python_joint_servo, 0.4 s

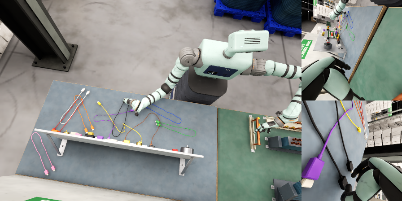R joints 29 15 48 86 -7 -128 76, 306 -597 21, -50 6 -86, -13 -99 0, 10, tips 14 23 90, 15 55 90, 5 37 62. L joints -8 99 1 116 132 -38 -75, 433 370 172, 49 9 -87, -17 98 0, 61, tips 13 11 103, 13 -89 104, 6 -36 62. Torso joints 235. Base. Camera 762 -432 1290, -36 0 -93, -15 99 6
right.servo_j([0.500, 0.257, 0.840, 1.492, -0.121, -2.236, 1.322])
right.gripper.move(0.010)
right.move_thumb(0.014, 0.023, 0.090)
right.move_index(0.015, 0.055, 0.090)
right.move_middle(0.005, 0.037, 0.062)
left.servo_j([-0.134, 1.736, 0.024, 2.020, 2.310, -0.667, -1.314])
left.gripper.move(0.061)
left.move_thumb(0.013, 0.011, 0.103)
left.move_index(0.013, -0.089, 0.104)
left.move_middle(0.006, -0.036, 0.062)
torso.move(0.235)
base.move(0.000, 0.000, 0.000)

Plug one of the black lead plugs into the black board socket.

right.servo_j([0.485, 0.258, 0.835, 1.430, -0.131, -2.175, 1.354])
right.gripper.move(0.009)
right.move_thumb(0.014, 0.024, 0.090)
right.move_index(0.015, 0.051, 0.092)
left.servo_j([-0.117, 1.741, 0.007, 2.023, 2.305, -0.663, -1.306])
left.gripper.move(0.060)
left.move_thumb(0.013, 0.010, 0.103)
